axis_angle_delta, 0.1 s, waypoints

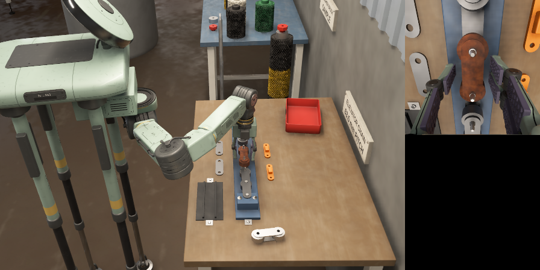R 589 -84 42, 0 0 -100, 99 -15 0, 50. Base. Camera 336 -1332 1069, 7 80 -59, 99 -12 -5

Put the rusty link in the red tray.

position: 0.0 0.0 -0.6; rotation: -0.21 -0.72 0.66 0.1
base: 0.1 0.0 0.0
